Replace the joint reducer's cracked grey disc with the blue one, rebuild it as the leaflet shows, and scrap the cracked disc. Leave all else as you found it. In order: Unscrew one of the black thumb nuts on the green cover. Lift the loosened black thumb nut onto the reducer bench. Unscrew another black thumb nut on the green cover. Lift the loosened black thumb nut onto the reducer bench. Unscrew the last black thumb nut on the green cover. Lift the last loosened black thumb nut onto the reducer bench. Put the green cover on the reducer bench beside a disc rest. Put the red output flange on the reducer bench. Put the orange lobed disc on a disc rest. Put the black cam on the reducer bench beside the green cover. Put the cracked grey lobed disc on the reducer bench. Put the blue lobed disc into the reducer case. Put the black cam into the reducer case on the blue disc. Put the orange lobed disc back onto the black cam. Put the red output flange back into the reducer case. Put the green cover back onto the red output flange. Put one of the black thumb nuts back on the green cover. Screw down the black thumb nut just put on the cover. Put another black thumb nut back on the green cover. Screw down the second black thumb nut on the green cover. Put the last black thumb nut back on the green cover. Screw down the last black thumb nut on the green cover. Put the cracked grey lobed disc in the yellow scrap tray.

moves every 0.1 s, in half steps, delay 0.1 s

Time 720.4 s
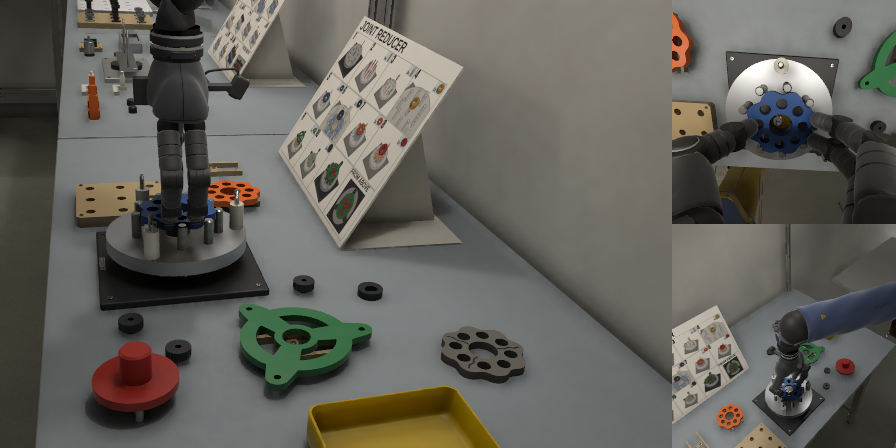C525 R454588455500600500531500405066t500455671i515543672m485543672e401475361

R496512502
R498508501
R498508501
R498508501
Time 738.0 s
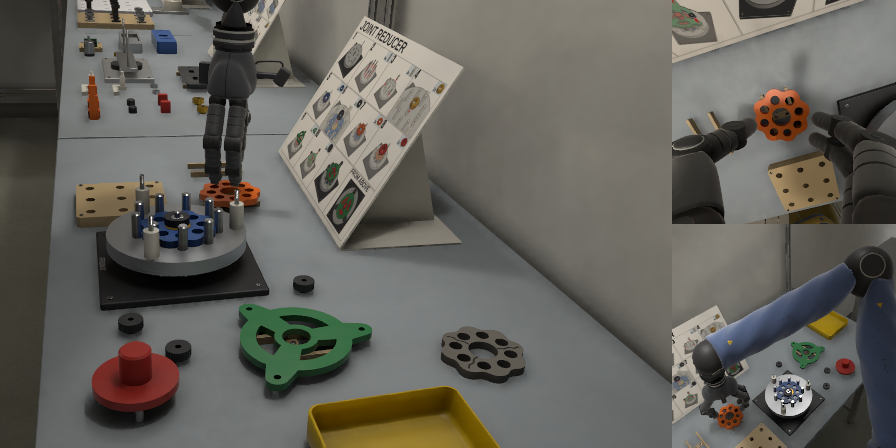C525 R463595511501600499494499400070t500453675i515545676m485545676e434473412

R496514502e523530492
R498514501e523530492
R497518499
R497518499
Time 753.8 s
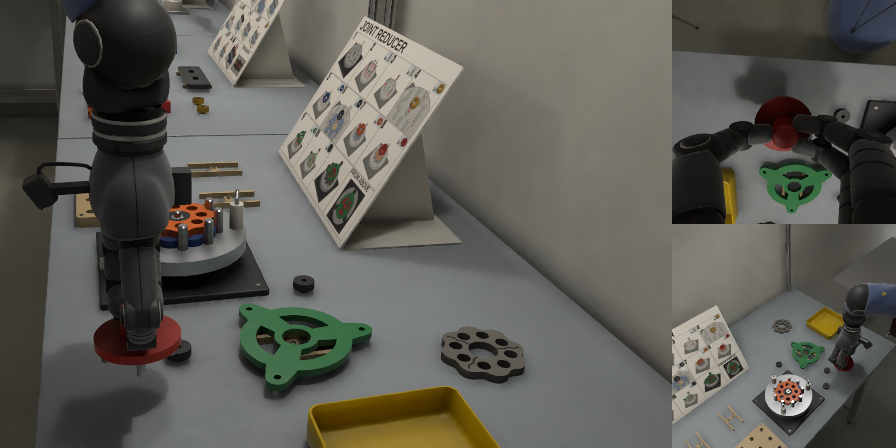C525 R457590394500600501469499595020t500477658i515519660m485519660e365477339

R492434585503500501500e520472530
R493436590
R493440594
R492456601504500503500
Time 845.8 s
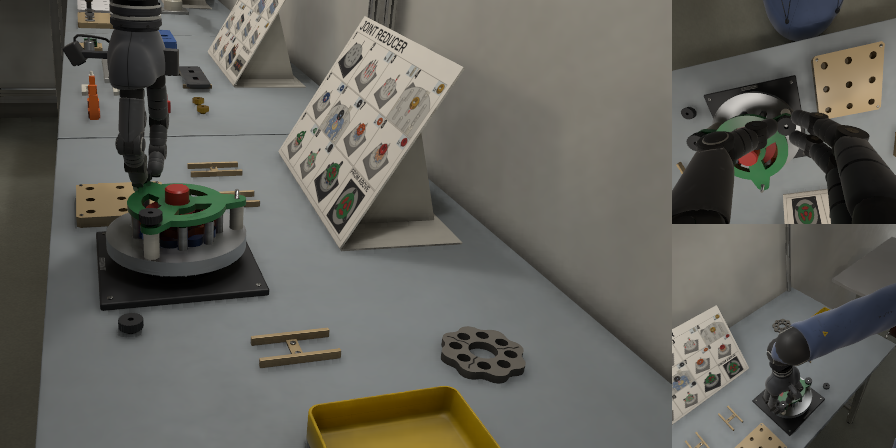C525 R439582468501600501513499599016t500480676i515518678m485518678e403471366

R495496503500592500500
R496496502500594500500
R496498502500594500500
R495498503500594500500
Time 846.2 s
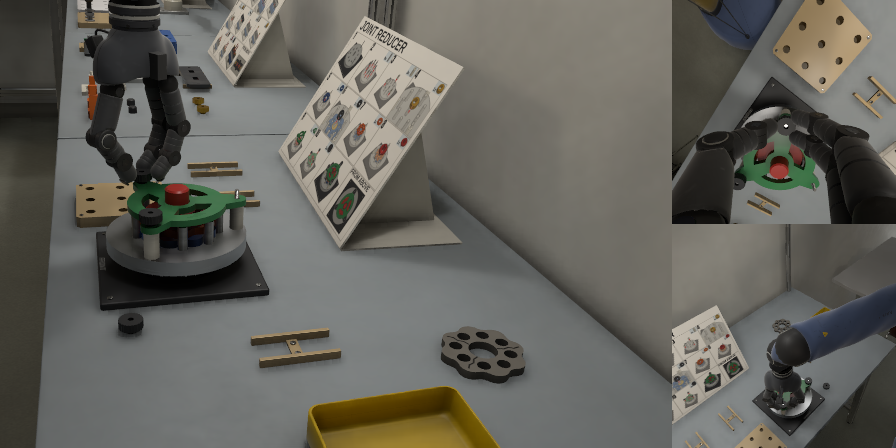C525 R439582469500600500575499566016t500480676i515518678m485518678e404472366

R496496502500582500500t500506498i500496499m500495498
R496496502500548500500t500502499i500499499m500498499
Rt500499500i500501500m500501500
Rt500498500i500502500m500502500
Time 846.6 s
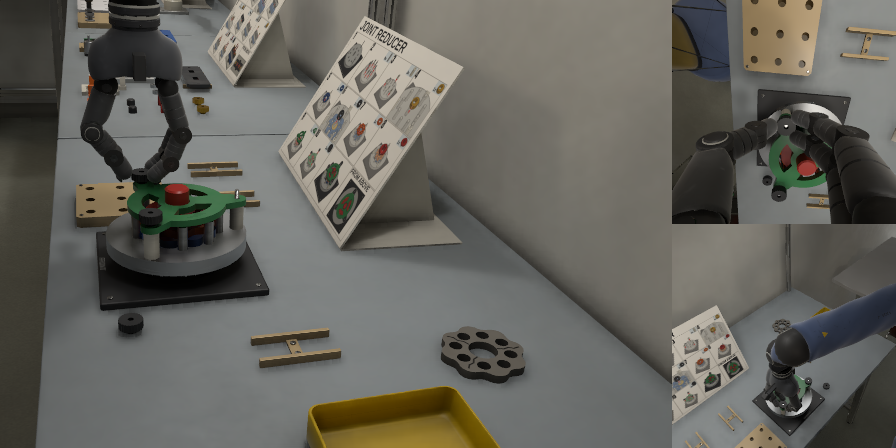C525 R438582469500600500594500533018t500479676i515519678m485519678e404472366

Rt500497500i500503500m500503500
R498498501t500496500i500504500m500504500
Rt500497500i500504500
Rm500503500
hold
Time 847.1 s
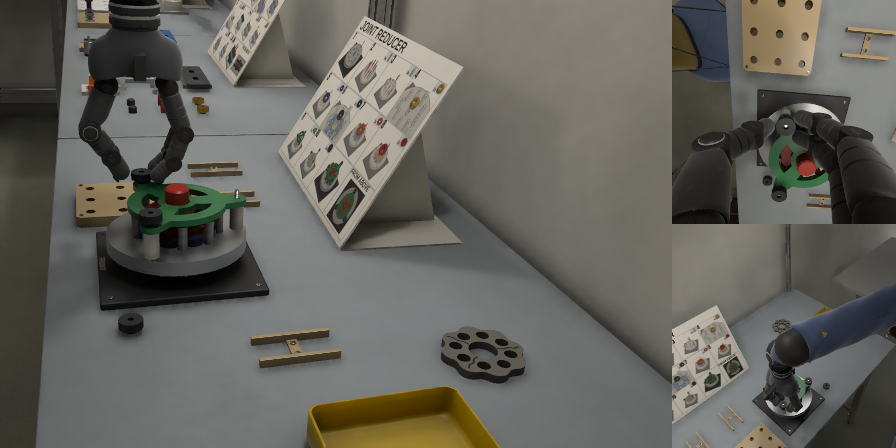C525 R439582469500600500594500533026t500475677i515523678m485523678e404472366

R497496499499474498500e504512491
R497498499499436498500
R499498498500414500500
R500496500500408500500
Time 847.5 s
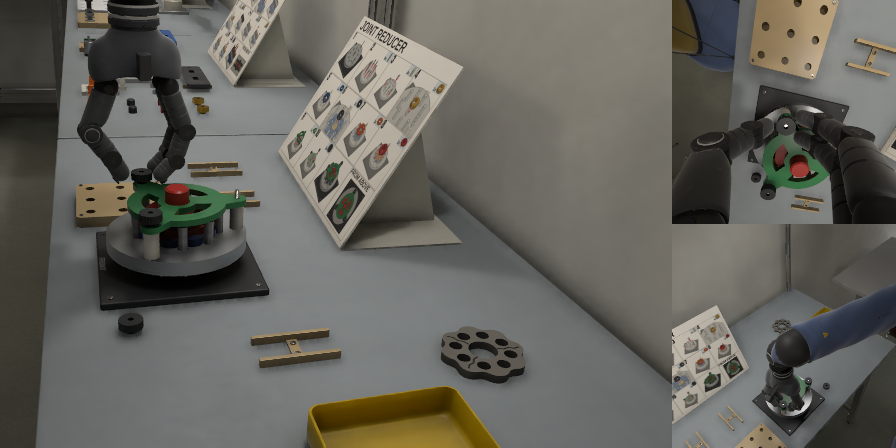C525 R439582469501600500579499561027t500475677i515524678m485525678e404473366

R500496500500408500500
R499498498500408500500
R499498498500408500500
R500498500500408500500
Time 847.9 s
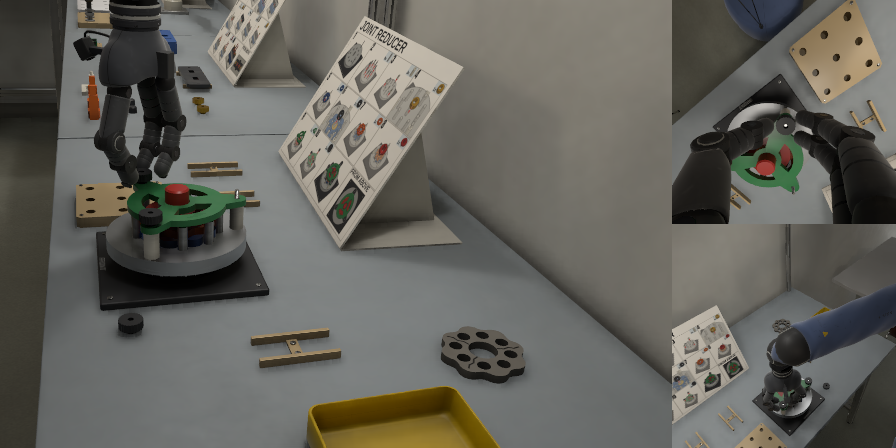C525 R439582468501600501520499598027t500475677i515524678m485525678e403472366

R499496503500406500500
R499496503500406500500
R498496501500408500500
R498498501499408498500
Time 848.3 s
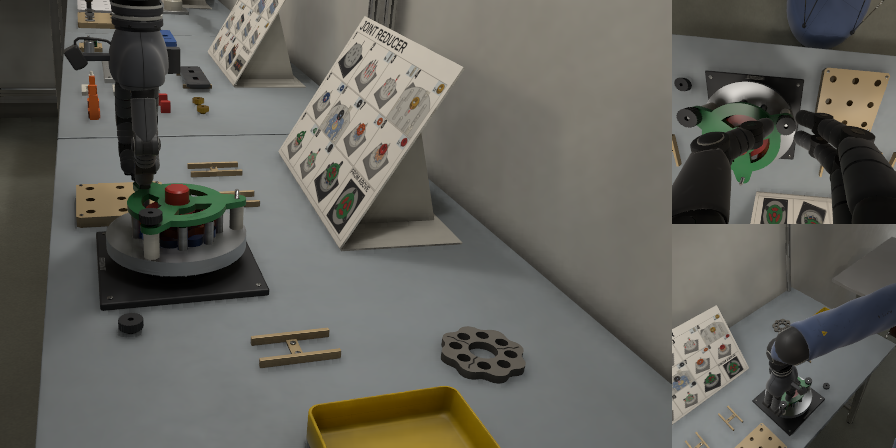C525 R440582469500600501451499587027t500475677i515524678m485525678e402470367

R499498503499406498500
R499496503500408500500
R499496503500408500500
R496498502500408500500
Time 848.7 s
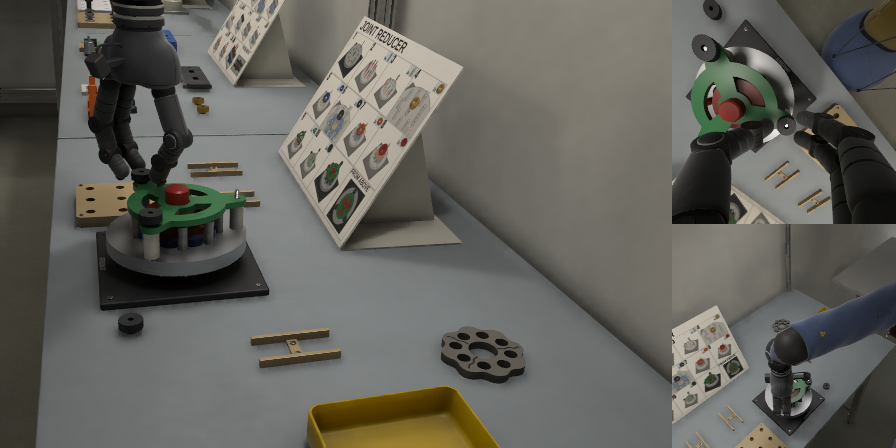C525 R440582469500600500406500534027t500475677i515524678m485525678e401468368

R496498502500408500500
R497496504500406500500
R497496504500408500500
R495498503500408500500
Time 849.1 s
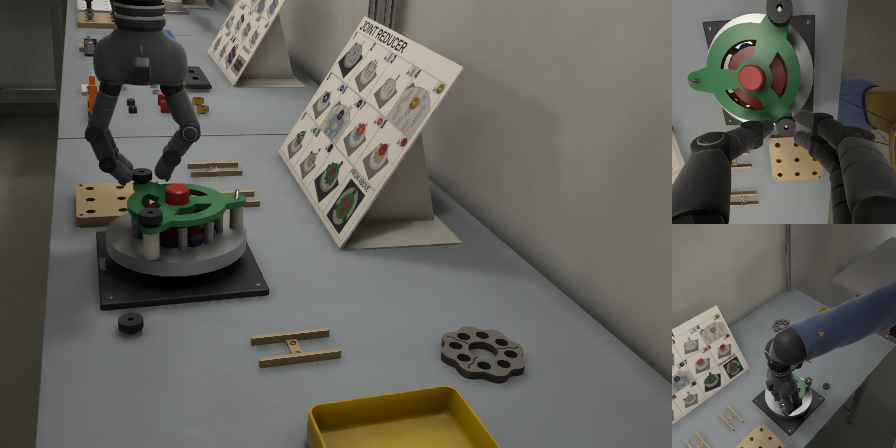C525 R440582469500600500407500463027t500475677i515524678m485525678e399466370

R495498503502408499500
R496496502502408499500
R496496500500406500500
R494498501500408500500
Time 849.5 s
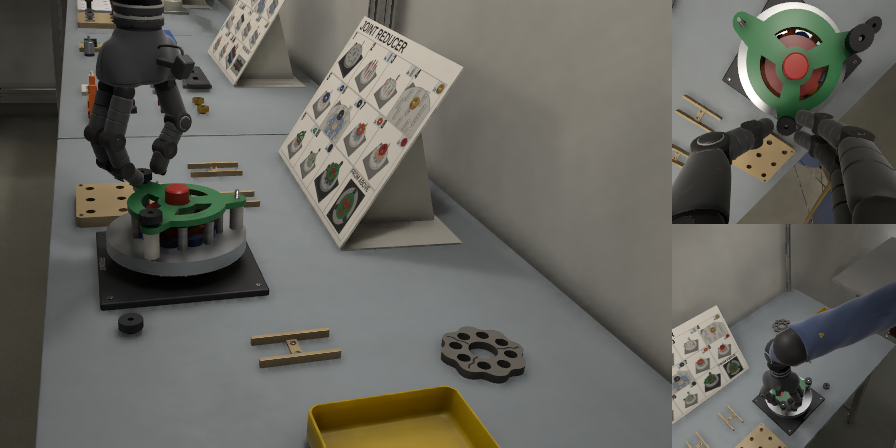C525 R440582470500600501454501411027t500475677i515524678m485525678e398464371

R495498503500408500500e501502497
R496496500500406500500
R496496500500406500500
R496496500500408500500
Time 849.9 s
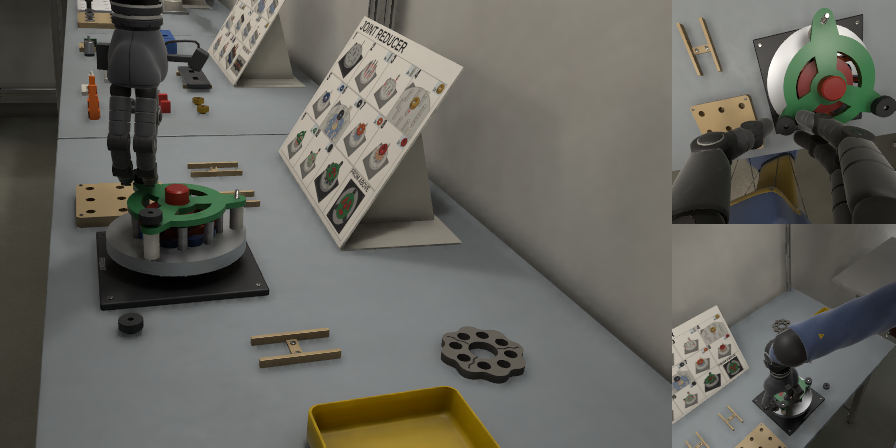C525 R439582470500600500524500403027t500475677i515524678m485525678e397463371

R496498500500408500500
R495498498500408500500t500502500i500498500m500497500
R495498498500408500500t500505500i500495500m500494500
R497496499502408499500i500495500
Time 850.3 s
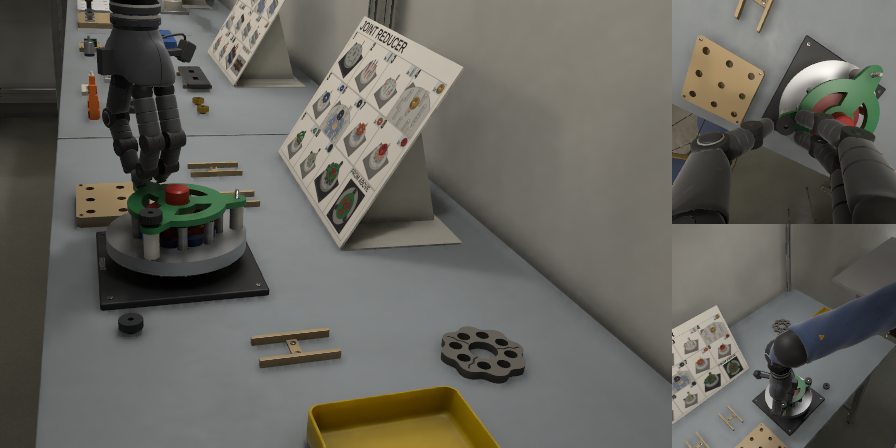C525 R439582469501600500581500442025t500476676i515524678m485523678e395462372

R497496499500426500500t500505500i500495500m500494500e502506490
R497496499500464500500t500502500i500495500m500499500e512516489
R498498501500508500500t500502499i500497499m500498499e528532481
R496498502500552500500t500505498i500495498m500495498e531534482
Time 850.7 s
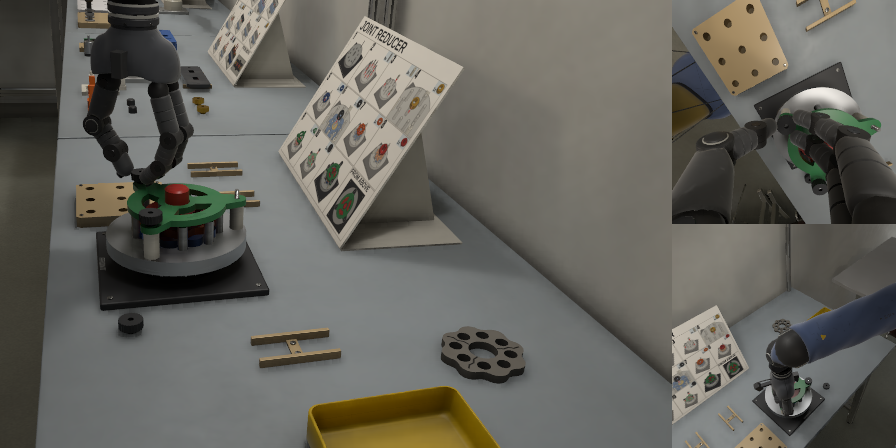C525 R439582469501600501598499479018t500479677i515520679m485519679e397465369

R497498504500580500500t500509496i500493497m500492497
R497498504500590500500t500510496i500493497m500492497
R499496503499592498500m500492497
R499496503499594498500
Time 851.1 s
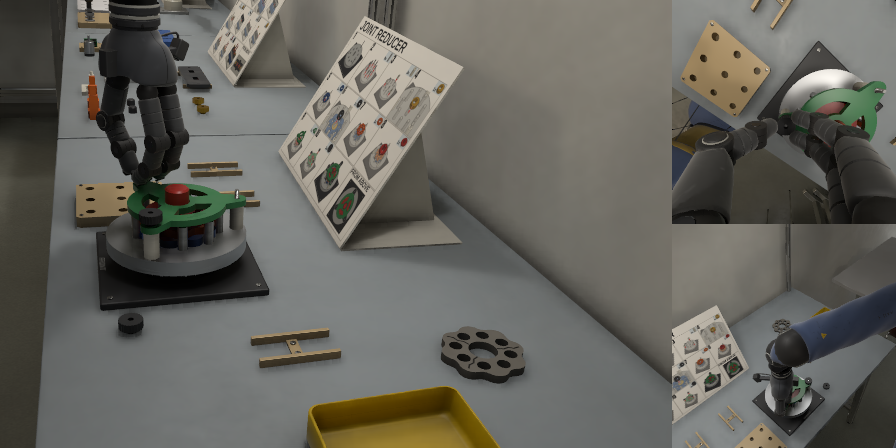C525 R439582470501600501569500428016t500481676i515519678m485518678e400467369

R499496503500592500500i500493498
R501496502500594500500
R500496500500592500500
R500498500500592500500e511518490
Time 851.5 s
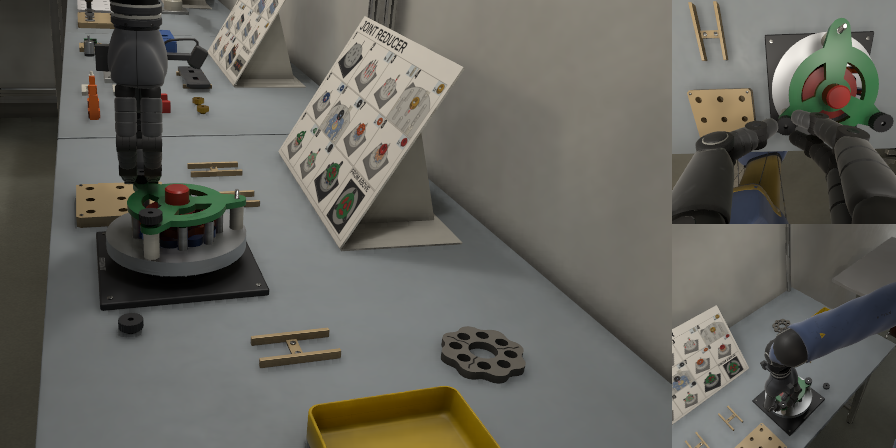C525 R439582470501600500505500400016t500481676i515519678m485518678e401468369

R500498500500594500500
R500496500499594498500
R500496500499594498500
R500498500500592500500
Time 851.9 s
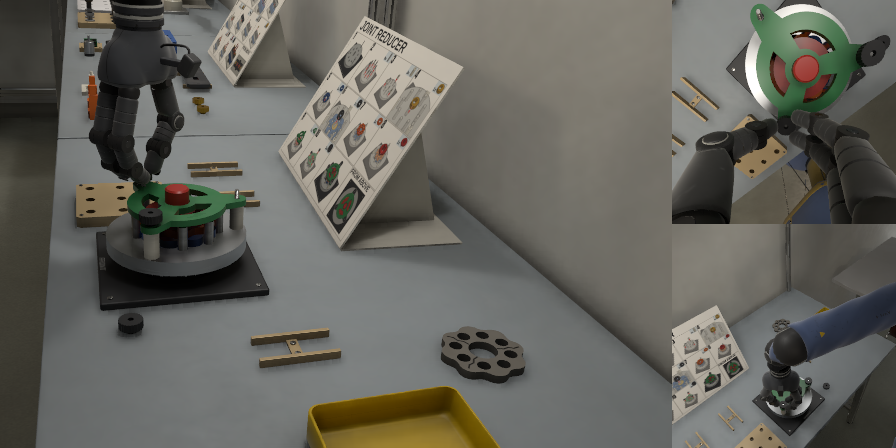C525 R440582470501600500438501422015t500481676i515519678m485518678e402470368

R499498498500592500500e500502496
R499496498500594500500
R499496498499594498500
R498498496500592500500
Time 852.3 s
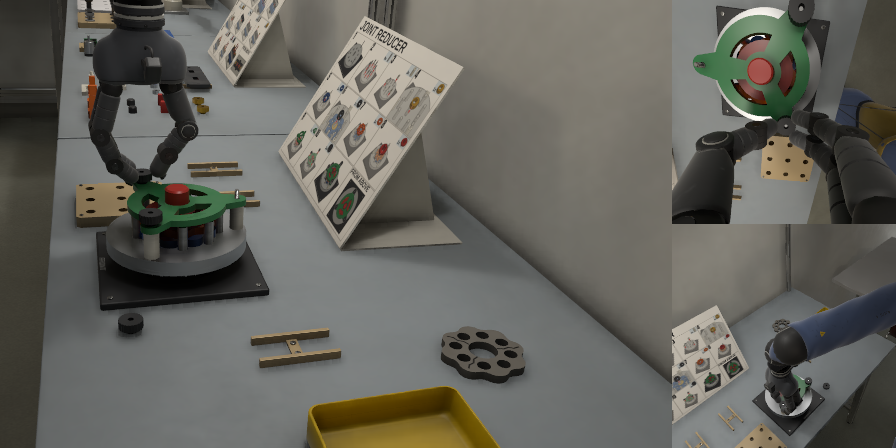C525 R440582469500600501402501482015t500481676i515519678m485518678e402470368

R496498497500592500500
R496496497500594500500
R497496499500594500500
R497498499500594500500
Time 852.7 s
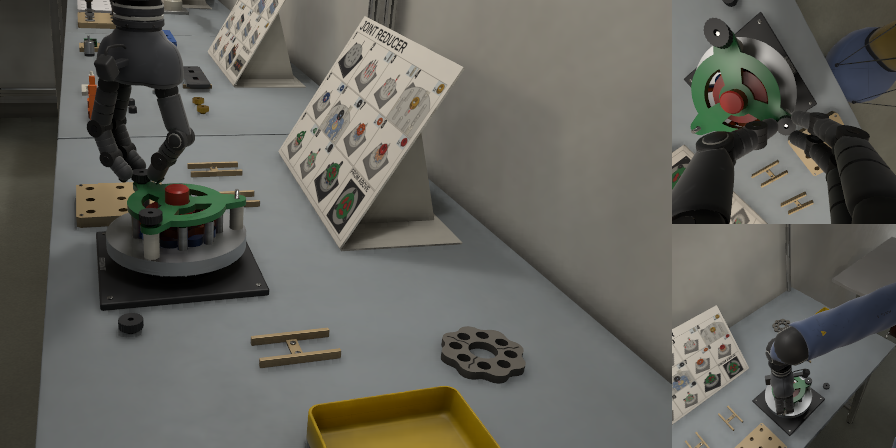C525 R440582469501600501414500551015t500481676i515519678m485518678e403471366

R496498497500594500500
R495496498500594500500
R496496500500592500500
R496498500500594500500
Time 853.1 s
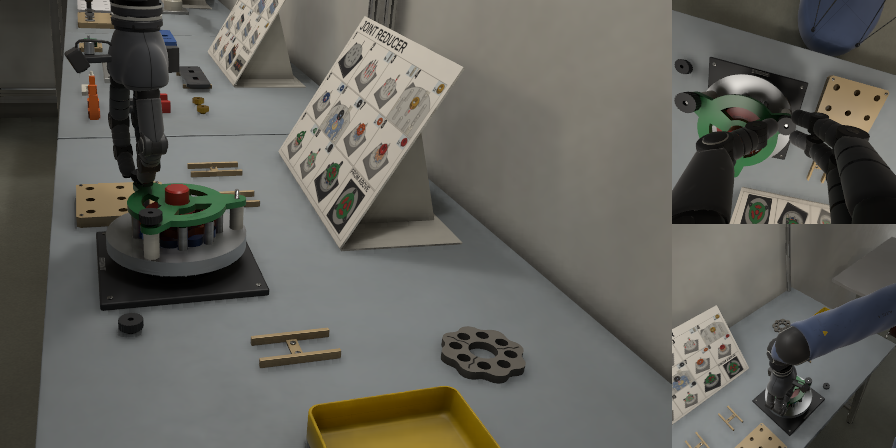C525 R440582468501600501468499595015t500481676i515519678m485518678e404473365

R496498500500594500500
R496496500500592500500
R496496502500594500500
R496498502500594500500
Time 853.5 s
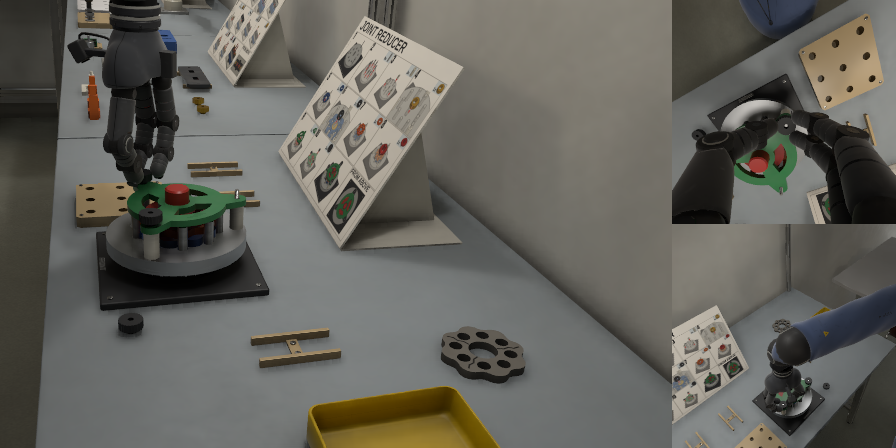C525 R439582468501600501538499592015t500481676i515519678m485518678e404473365

R496498502500592500500e511514494
R496496502500594500500
R497498504500584500500t500506498i500495498m500495498
R497498504500548500500t500502500i500498500m500499500
